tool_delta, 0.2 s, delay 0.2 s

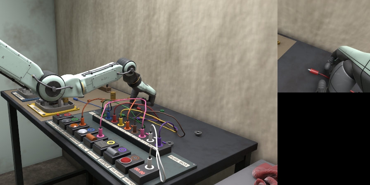R 19 450 1346, -13 97 21, 87 1 49, 21, tips 22 29 129, 23 84 131, 8 53 90, -13 49 79. Base. Camera 476, 1 27 96, 100 -2 0

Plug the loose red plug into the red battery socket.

R515512520503495483492t500505500i501494500m500500499r500500499 B500500500
